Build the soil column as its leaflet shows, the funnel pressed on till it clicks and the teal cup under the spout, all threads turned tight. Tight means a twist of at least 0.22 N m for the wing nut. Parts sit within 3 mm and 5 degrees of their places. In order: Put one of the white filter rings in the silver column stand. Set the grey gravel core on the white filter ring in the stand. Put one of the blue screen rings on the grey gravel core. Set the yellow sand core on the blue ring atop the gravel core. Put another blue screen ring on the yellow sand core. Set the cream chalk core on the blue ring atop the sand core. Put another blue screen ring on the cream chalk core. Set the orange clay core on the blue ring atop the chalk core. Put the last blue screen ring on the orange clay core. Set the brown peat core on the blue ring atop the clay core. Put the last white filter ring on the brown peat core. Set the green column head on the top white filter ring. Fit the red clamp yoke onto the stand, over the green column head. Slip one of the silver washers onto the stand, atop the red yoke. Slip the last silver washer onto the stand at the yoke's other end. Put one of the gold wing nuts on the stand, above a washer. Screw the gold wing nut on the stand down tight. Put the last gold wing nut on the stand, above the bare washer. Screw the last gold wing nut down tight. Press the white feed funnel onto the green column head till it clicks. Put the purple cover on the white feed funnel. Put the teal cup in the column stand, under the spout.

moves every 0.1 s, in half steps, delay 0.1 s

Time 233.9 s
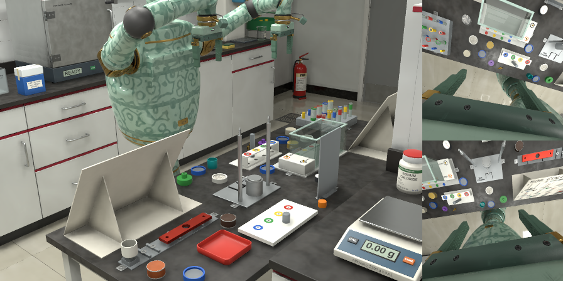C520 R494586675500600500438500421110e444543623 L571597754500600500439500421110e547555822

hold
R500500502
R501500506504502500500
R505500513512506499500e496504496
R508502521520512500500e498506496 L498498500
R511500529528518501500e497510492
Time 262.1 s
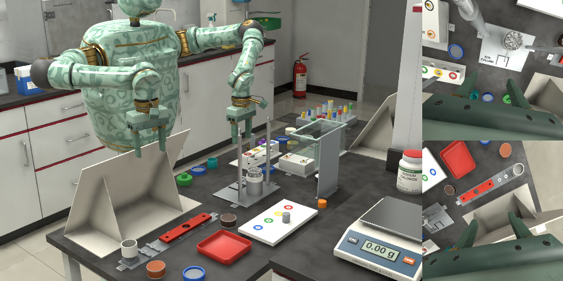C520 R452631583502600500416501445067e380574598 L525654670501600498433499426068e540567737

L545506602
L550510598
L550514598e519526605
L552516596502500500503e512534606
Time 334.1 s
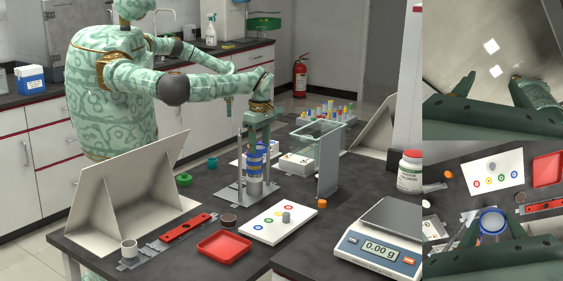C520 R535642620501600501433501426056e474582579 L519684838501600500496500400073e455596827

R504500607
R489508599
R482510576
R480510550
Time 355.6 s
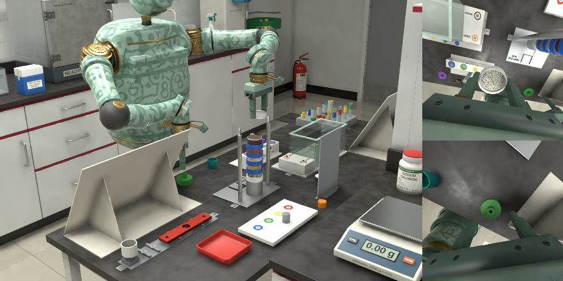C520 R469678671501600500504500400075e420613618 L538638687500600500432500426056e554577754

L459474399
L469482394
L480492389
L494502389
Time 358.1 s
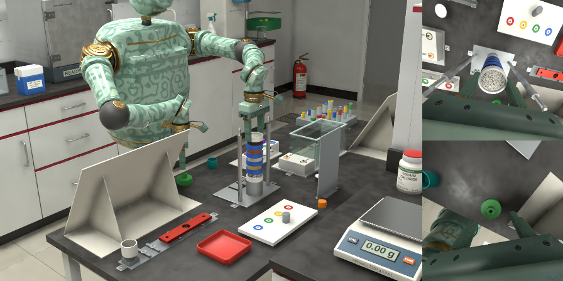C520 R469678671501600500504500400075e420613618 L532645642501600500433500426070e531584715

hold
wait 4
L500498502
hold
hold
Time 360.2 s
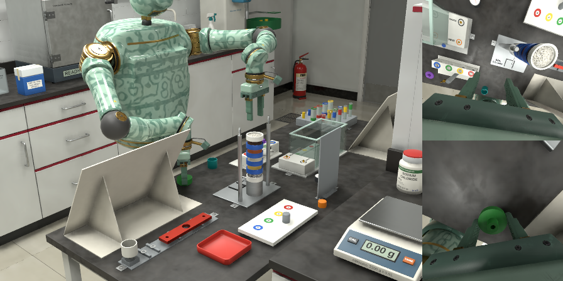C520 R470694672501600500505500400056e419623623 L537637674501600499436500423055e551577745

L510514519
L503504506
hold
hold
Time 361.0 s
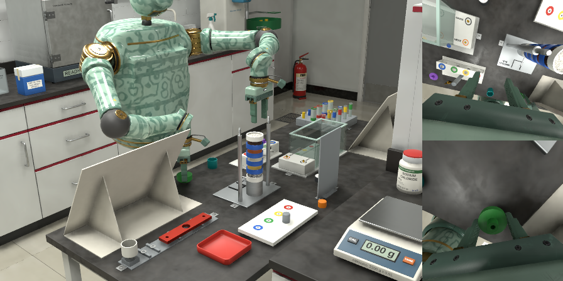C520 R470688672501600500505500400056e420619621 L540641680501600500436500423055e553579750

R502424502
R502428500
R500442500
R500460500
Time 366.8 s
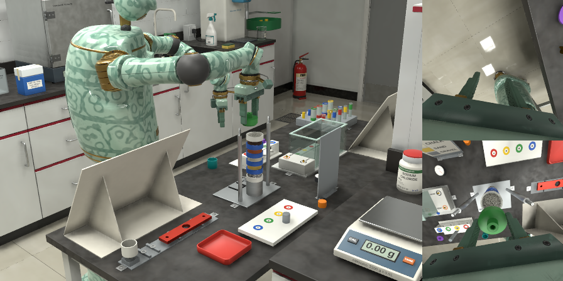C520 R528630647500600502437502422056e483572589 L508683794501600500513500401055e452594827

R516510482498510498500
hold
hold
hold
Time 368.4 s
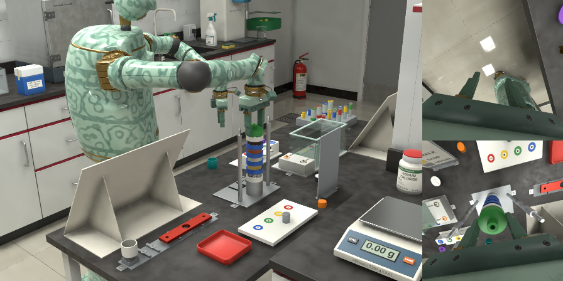C520 R531639644501600501433501426056e484577589 L508683794501600500513500401055e453594827

R500502500
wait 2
R500502500498500500514
hold
R500502500500500500500
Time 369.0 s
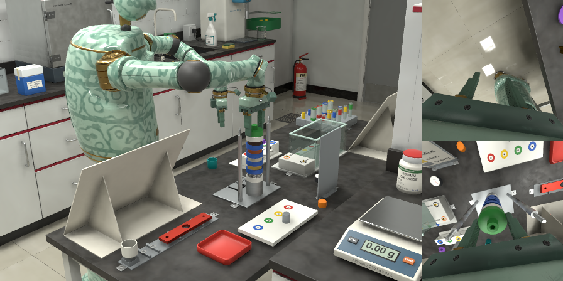C520 R531639644500600500433500426070e484577589 L508683794501600500513500401055e453594827

hold
hold
R498498500
hold
hold
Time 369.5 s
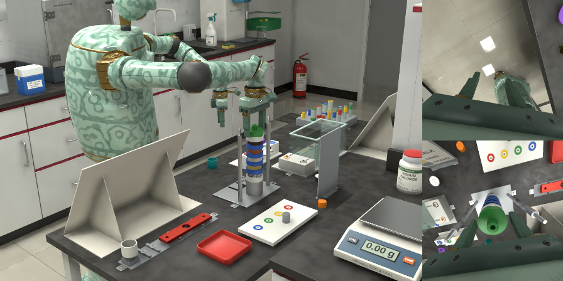C520 R531640644500600500433500426070e484577589 L508683794501600500513500401055e453594827

R500476500
R498450498500498500500
R493428493500488500500
R484420484500476500497
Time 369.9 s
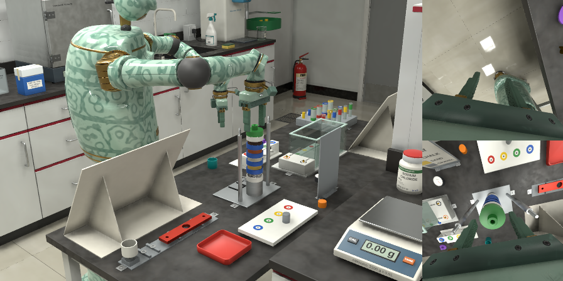C520 R531631644501600500435500424070e483572588 L508683794501600500513500401055e453594827

R471430471500466500500e473478471
R458448459500462502500
R449470448500462502500
R442486439500462502500
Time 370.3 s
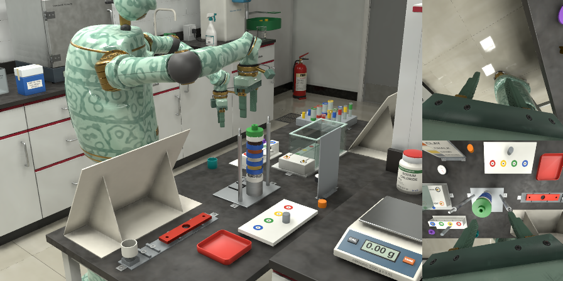C520 R523619636501600500457501410067e475569580 L508683794501600500513500401055e453594827

R435502432500462502500
R431514430500462502497
R431528432500460502500
R435536434500460502500
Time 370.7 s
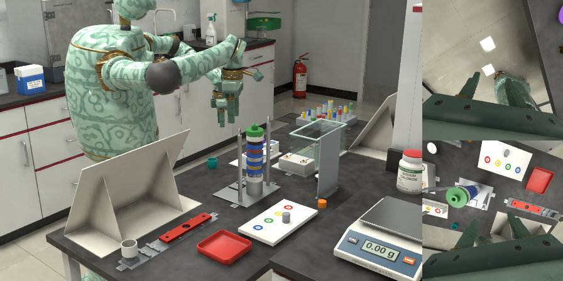C520 R509622621501600500485501401064e460574567 L508682794501600500513500401055e453594827

R438544439500462502500
R440554441500462502497
R443564448500462502500
R447572450500462500500
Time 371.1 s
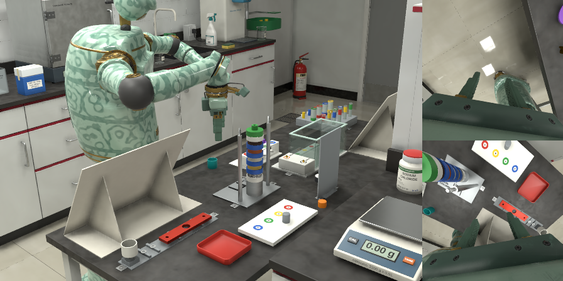C520 R499631610501600501510500400061e447580561 L508682794501600500513500401055e453594827

R451580454500462500500
R452588457500464500497
R454592459500464500500
R456594459500464500500
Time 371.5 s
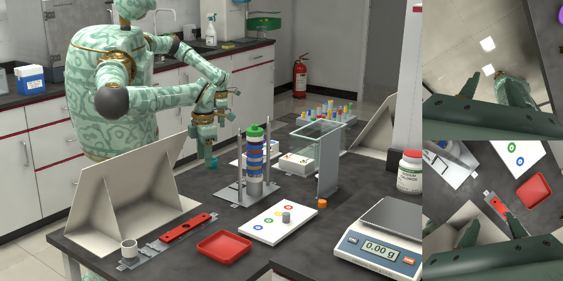C520 R488652599501600501540500408058e429585556 L508682794501600500513500401055e453594827

R458594459500462500500
R458592457500462500500
R457588455500464500500
R458580457500466498497
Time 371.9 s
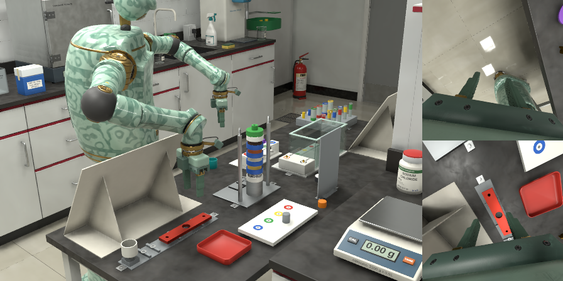C520 R479672590500600501563501422058e422586556 L508682794501600500513500401055e453594827

R466562464500472498500
R477542473500480500500
R488520485
hold
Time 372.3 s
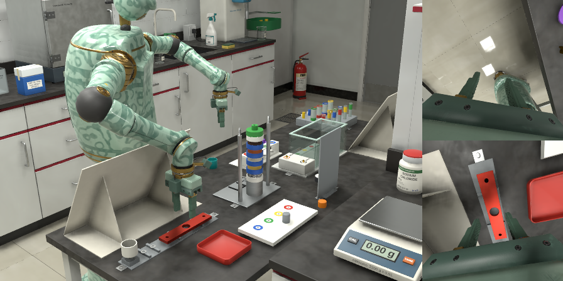C520 R474682584500600501574501433055e420586556 L508682794501600500513500401055e453594827

hold
hold
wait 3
R502516500
R506534499
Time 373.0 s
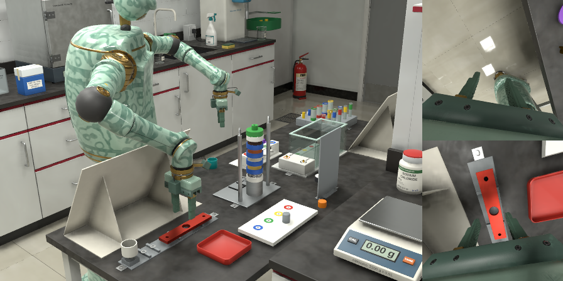C520 R474682584501600501574500433055e421586556 L508682794501600500513500401055e453594827

R506544499
R502544498
R500536500498500498500
R500526500
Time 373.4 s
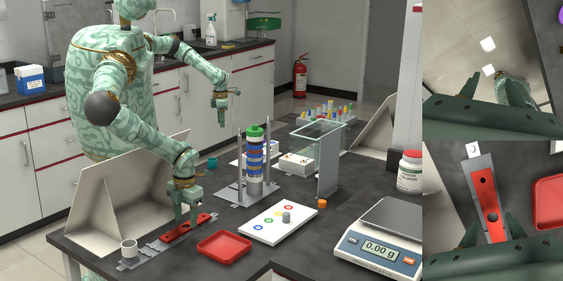C520 R475692584500600501574501433055e427590557 L508682794501600500513500401055e453594827

R500512500
R498504500
R498500500
R498498500500500500468
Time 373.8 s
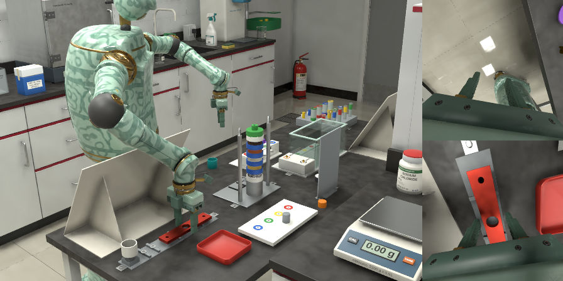C520 R475694584501600501574500433055e427591557 L508682794501600500513500401055e453594827

R500498500
hold
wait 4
R500500500
hold
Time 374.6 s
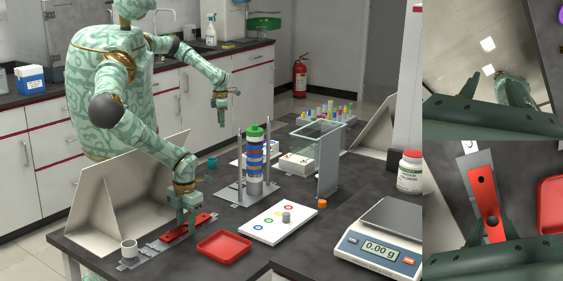C520 R475694584501600500574500433037e427591557 L508682794501600500513500401055e453594827

R500500498
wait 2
R500500500
R500496500
R500478500
R502452502
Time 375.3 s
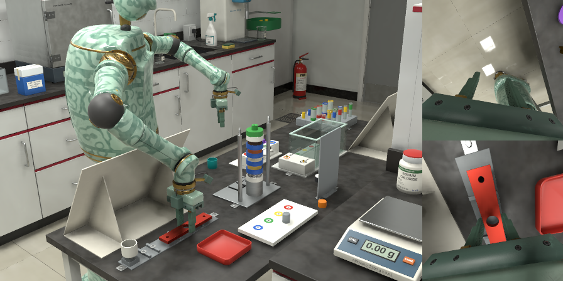C520 R475693584501600500574500433037e426590557 L508683794501600500513500401055e453594827

R505428513
R509412525
R516406540
R524406555
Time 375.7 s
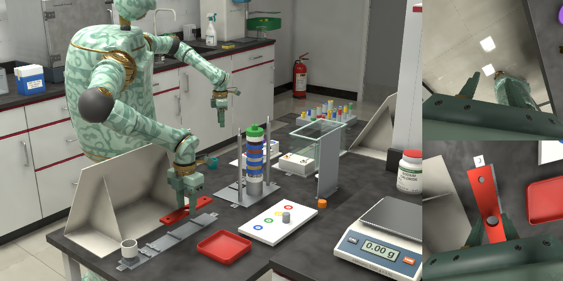C520 R477675589501600500574499433037e421585556 L508682794501600500513500401055e453594827

R529412566
R532416574
R534418578
R533422580e574500508
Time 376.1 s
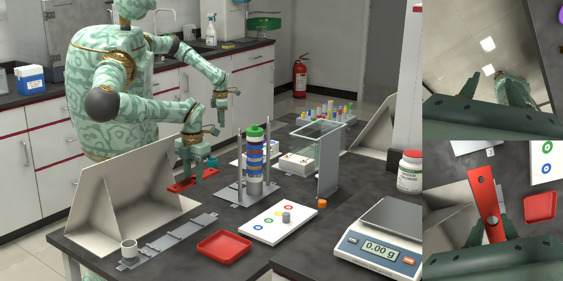C520 R483657603501600500574499433037e429586556 L508682794501600500513500401055e453594827

R535424580
R539424581
R541430585
R543434585
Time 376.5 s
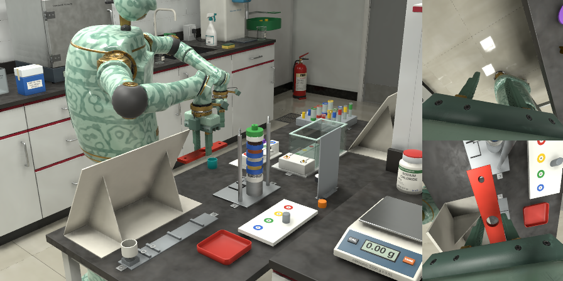C520 R490643618501600500574499433037e443585559 L508682794501600500513500401055e453594827

R549440584
R555446585
R565454582
R574464577
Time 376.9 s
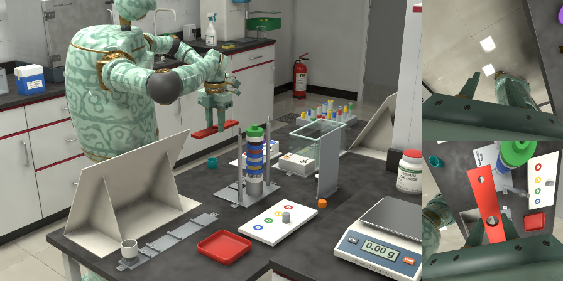C520 R502630638500600500574500433037e469577573 L508682794501600500513500401055e453594827

R583474567
R584480558
R572488540
R552494524500500496500
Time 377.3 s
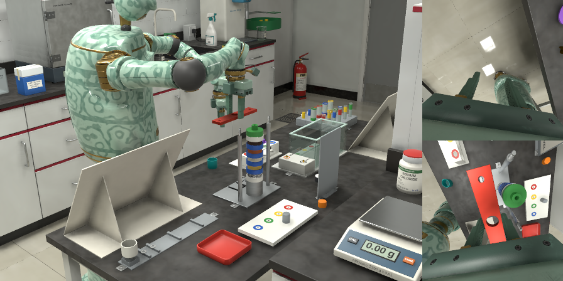C520 R519626651499600500574501433037e483575588 L508683794501600500513500401055e453594827

R527498511
hold
hold
hold
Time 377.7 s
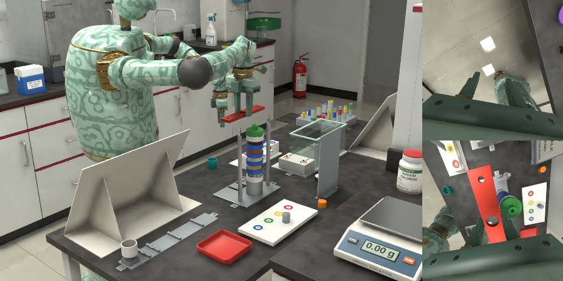C520 R523625653501600500574500433037e484575590 L508682794501600500513500401055e453594827

hold
R512500485
R525504471
R534506464
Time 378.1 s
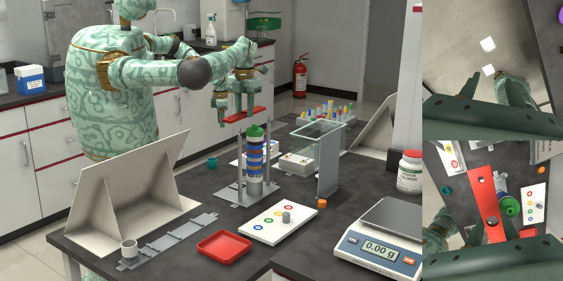C520 R525626650501600501574500433037e484576589 L508683794501600500513500401055e452594827

R534506464500500500500
R525508473
R516510484
R507512493
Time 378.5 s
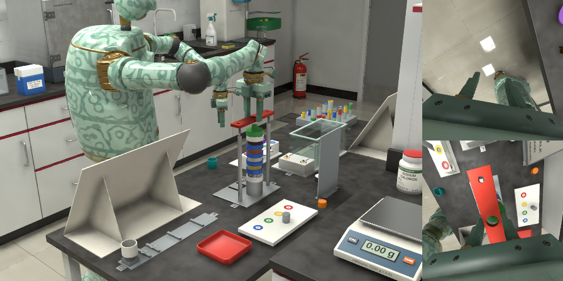C520 R531628644500600501574500433037e484577588 L508683794501600500513500401055e453594827

R500514498
R498522500
R498526500
R498524500
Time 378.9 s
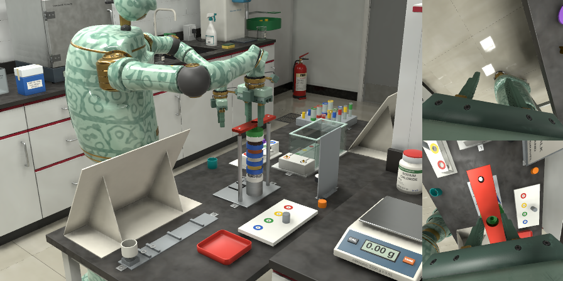C520 R531633644501600500574500433037e484581588 L508683794501600500513500401055e452594827

R498518500
R498510500
hold
hold
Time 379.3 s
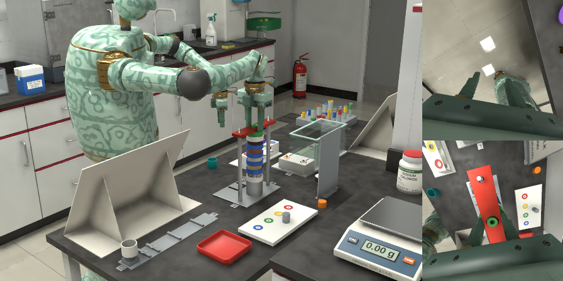C520 R531635644501600501574500433037e484582588 L508682794501600500513500401055e453594827

R498504500500500502513
hold
hold
R500500500
hold
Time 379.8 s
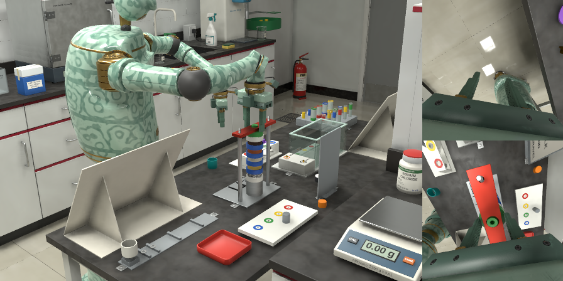C520 R531636644500600500574500433050e484582588 L508683794501600500513500401055e453594827

hold
hold
R498478500
R496454498500506498497
R487436489500516498500
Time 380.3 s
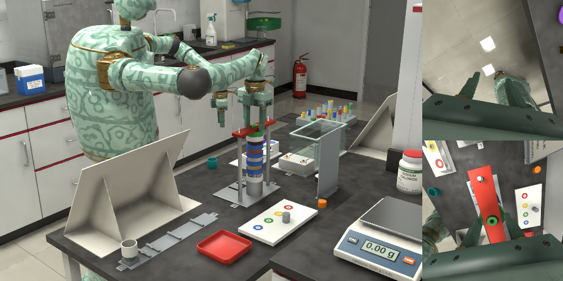C520 R531633644500600500574500432050e484581588 L508683794501600500513500401055e453594827

R475434473500526500500
R459450455502534502500
R444472442502536502495
R433492430500536502500
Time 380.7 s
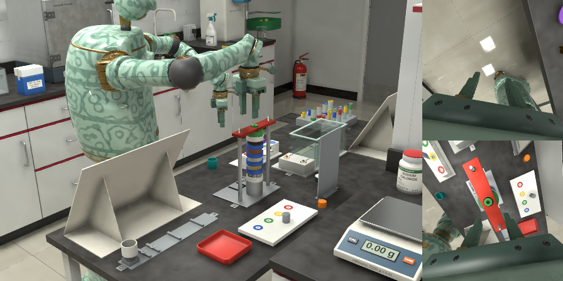C520 R525621637501600501559501419042e478573583 L508683794501600500513500401055e453594827

R428506424500536502500
R426518423500534502500
R426526423500532502496
R426532423500530502500
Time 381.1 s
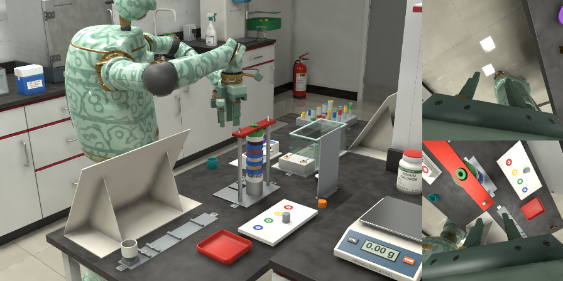C520 R508624619501600501534501406038e458574566 L508683794501600500513500401055e452594827

R428536424500530502500
R430540424500532502500
R432544424500534502496
R436550425500536502500
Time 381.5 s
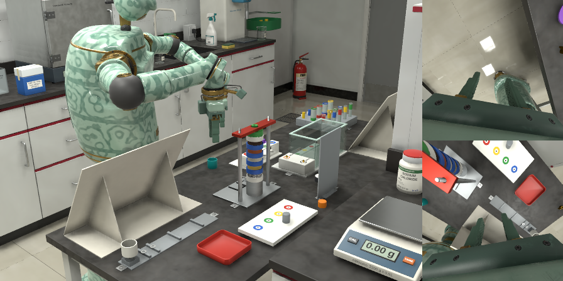C520 R496631605501600501514501401034e441579559 L508682794501600500513500401055e452594827

R438554427500536502500
R442556427500536500500
R445560430500534500495
R449566432500534500500
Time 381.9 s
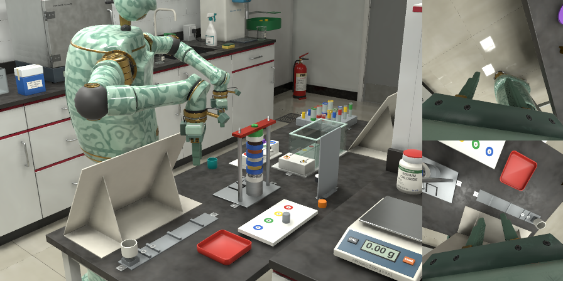C520 R482645587501600502484502401029e415585556 L508682794501600500513500401055e452594827

R451570434500536500500
R451570436498536500500
R446570438498536502495e445510510
R440568441500536500500
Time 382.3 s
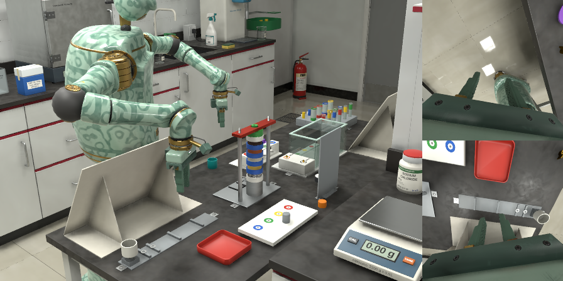C520 R473658575501600501462502408024e405585557 L508682794501600500513500401055e452594827

R435564447500534500500
R429556454500532500500e444504518
R426548462498530500500e441508522
R437534473498522500500
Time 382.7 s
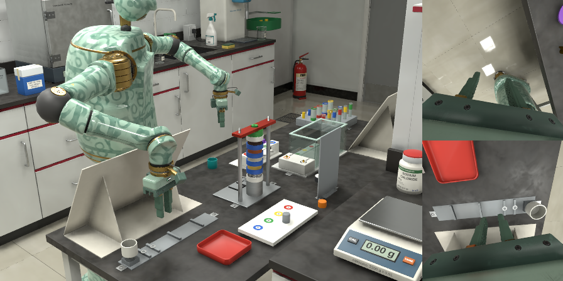C520 R459672563501600502440502420024e394587561 L508682794501600500513500401055e452594827

R455522485500514500497
R477510493
hold
hold
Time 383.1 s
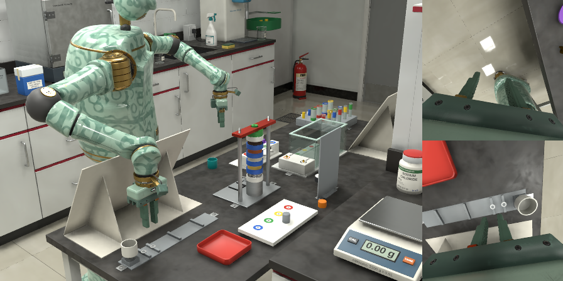C520 R451676560501600501433502426021e386587564 L508682794501600500513500401055e453594827

hold
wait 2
R502516496
R505536492
R505548492
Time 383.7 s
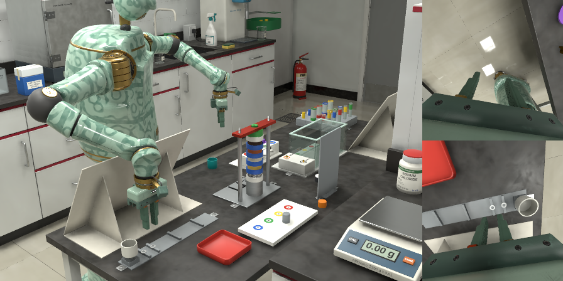C520 R451678560501600502433502426021e387587564 L508682794501600500513500401055e453594827

R502552496498500500500e540500484
R498552498e544490483
R498548500e550490483
R498538500e544494487
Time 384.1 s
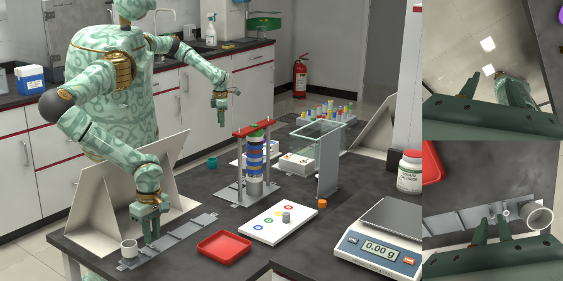C520 R452691559501600501433501426021e398587559 L508682794501600500513500401055e453594827

R498526498
R498512498
R500504500
hold
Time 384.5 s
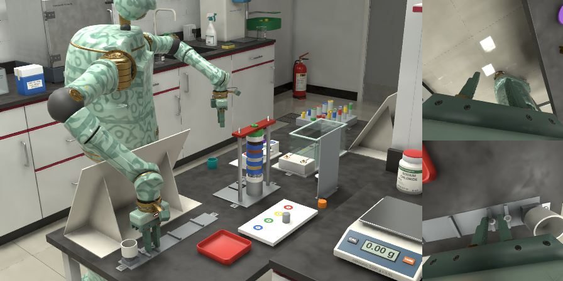C520 R452695559501600501433502426021e402586558 L508682794501600500513500401055e453594827

R500498500500500500479
hold
hold
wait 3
R500478502
